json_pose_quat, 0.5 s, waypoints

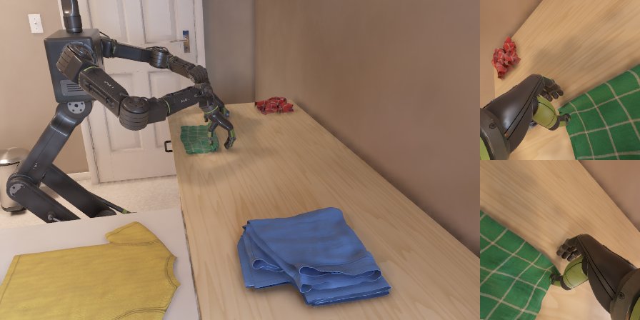R 534 -253 812, -23 0 -97, 97 0 -23, 45, tips 15 17 124, 21 76 125, 4 77 125, -13 77 122, -27 79 109. L 552 31 811, -23 1 -97, -97 -2 23, 44, tips 15 -17 124, 21 -76 125, 4 -76 125, -13 -77 121, -28 -79 109. Base. Camera 315 -1762 1423, 18 89 -41, 98 -20 -2
{"right": {"position": [0.534, -0.253, 0.812], "rotation": [0.081, -0.704, -0.701, 0.081], "gripper": 0.045, "thumb": [0.015, 0.017, 0.124], "index": [0.021, 0.076, 0.125], "middle": [0.004, 0.077, 0.125], "ring": [-0.013, 0.077, 0.122], "little": [-0.027, 0.079, 0.109]}, "left": {"position": [0.552, 0.031, 0.811], "rotation": [0.076, 0.709, -0.696, -0.088], "gripper": 0.044, "thumb": [0.015, -0.017, 0.124], "index": [0.021, -0.076, 0.125], "middle": [0.004, -0.076, 0.125], "ring": [-0.013, -0.077, 0.121], "little": [-0.028, -0.079, 0.109]}, "base": [0.000, 0.000, 0.000]}

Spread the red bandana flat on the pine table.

{"right": {"position": [0.543, -0.253, 0.837], "index": [0.021, 0.077, 0.125]}, "left": {"position": [0.561, 0.031, 0.837], "thumb": [0.015, -0.016, 0.124], "middle": [0.004, -0.077, 0.125], "little": [-0.028, -0.078, 0.109]}}
